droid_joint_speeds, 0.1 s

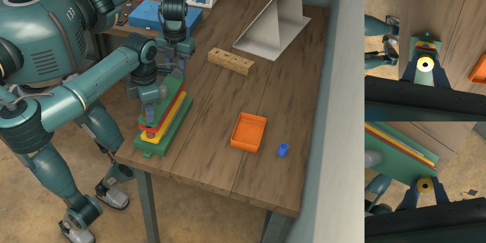R joints 96 13 -87 98 -83 94 -149, 396 19 142, -1 0 -100, 82 -57 -1, 31. L joints 119 59 -112 127 -76 84 164, 353 221 141, 0 -1 -100, 99 17 0, 31. Torso joints 319. Base. Camera 845 -474 765, -40 59 -70, 84 55 -2

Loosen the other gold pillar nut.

[0.00, 0.00, 0.00, 0.00, 0.00, 0.00, 0.00, 0.80, 0.00, 0.00, 0.00, 0.00, 0.00, 0.00, 0.00, 0.80, 0.000, 0.000, 0.000, 0.00]
